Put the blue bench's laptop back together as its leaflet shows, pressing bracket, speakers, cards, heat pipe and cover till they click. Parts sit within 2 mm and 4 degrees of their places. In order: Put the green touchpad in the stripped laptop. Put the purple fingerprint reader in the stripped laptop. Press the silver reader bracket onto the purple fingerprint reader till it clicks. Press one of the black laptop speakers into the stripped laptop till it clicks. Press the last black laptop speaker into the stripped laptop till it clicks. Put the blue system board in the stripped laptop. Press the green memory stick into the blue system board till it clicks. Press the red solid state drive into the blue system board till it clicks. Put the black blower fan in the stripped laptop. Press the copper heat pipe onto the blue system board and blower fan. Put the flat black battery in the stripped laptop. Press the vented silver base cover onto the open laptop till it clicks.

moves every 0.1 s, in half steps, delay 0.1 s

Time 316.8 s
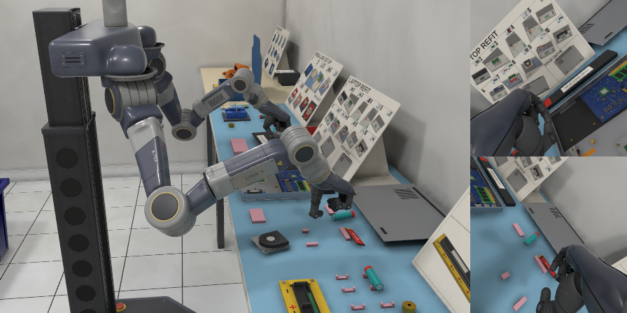C521 R560639504499600501588500547019t517524606i517571608m506543574r490540566l479539559e469618473 L537634638504600500400504499000t517459606i520450607m507455563r490457556l478458551e452631665

R563516509498534498500 L471492602500504502500
R557514509500530498500 L471490602500504502500e463492526
R546512508500526498500 L471490604500504502500e467488530
R534508504500520498500 L471492604500504502500e473486525
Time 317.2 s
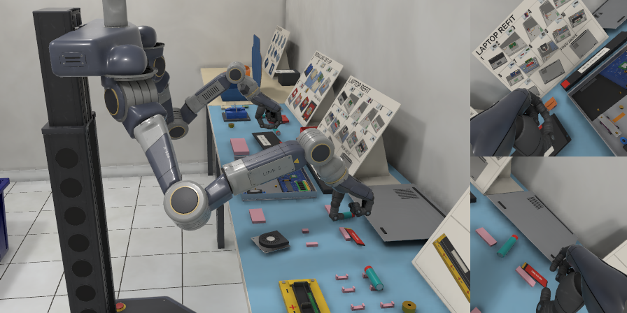C521 R572643505500600500597500525019t517524606i517571608m506543574r490540566l479539559e477616477 L531632661503600500400503502000t517459606i520450607m507455563r490457556l478458551e443630670

R522504503500514498500 L471492602e477484525
R508502502 L471490602500502502500
L471490602500504502500
L473492599500504502500
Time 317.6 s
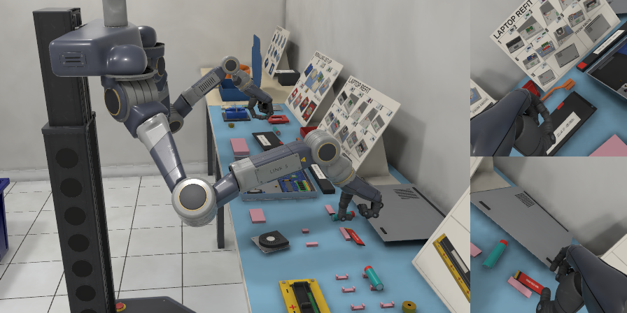C521 R576644506500600500598500519019t517524606i517571608m506543574r490540566l479539559e479616478 L525631681502600500400502505000t517459606i520450607m507455563r490457556l478458551e439628674

L473492599502504502500
L475490593
L478492581500502502500e491470528
L483494557
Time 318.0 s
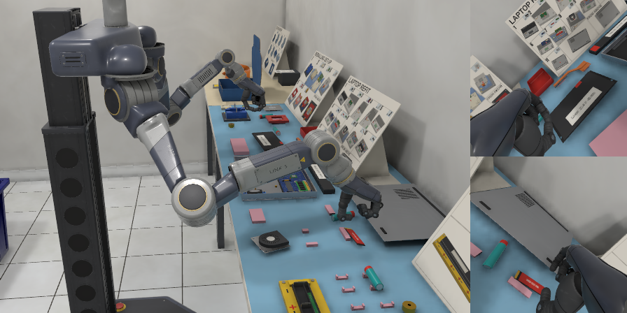C521 R575644506500600500598500519019t517524606i517571608m506543574r490540566l479539559e479616478 L520629702501600500400501507000t517459606i520450607m507455563r490457556l478458551e437622681

L488496537
L493498516
hold
hold
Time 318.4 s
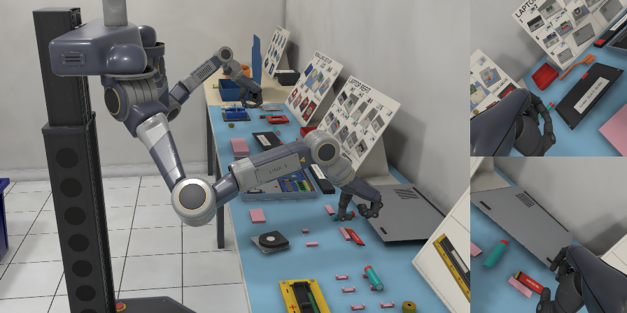C521 R575644506500600500598500519019t517524606i517571608m506543574r490540566l479539559e479616478 L518628710500600500400500508000t517459606i520450607m507455563r490457556l478458551e435619684

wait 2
R500498498
L500498496
R498498498
hold
